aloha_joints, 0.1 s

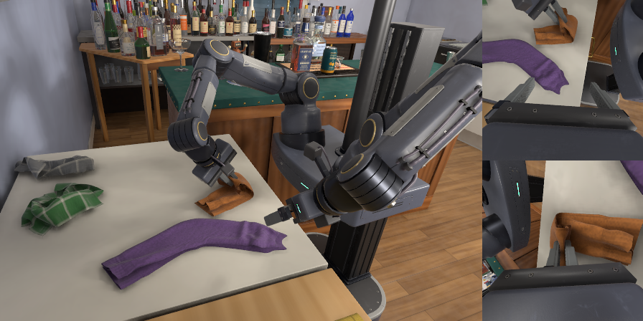R joints -8 72 38 70 -36 101 -52, 398 14 831, -58 -22 -79, 74 28 -62, 10. L joints 66 19 40 115 11 57 -118, 356 256 887, 7 -67 -74, -99 -10 0, 110. Torso joints 444. Base. Camera 685 681 1301, -37 -79 -49, -91 40 4
[1.144, 0.330, 0.705, 2.007, 0.196, 0.994, -2.053, 1.00, -0.146, 1.253, 0.671, 1.215, -0.625, 1.765, -0.914, 0.09, 0.444, 0.000, 0.000, 0.000]

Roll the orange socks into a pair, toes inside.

[1.144, 0.331, 0.705, 2.007, 0.196, 0.995, -2.054, 1.00, -0.173, 1.320, 0.653, 1.119, -0.636, 1.833, -0.968, 0.05, 0.444, 0.000, 0.000, 0.000]
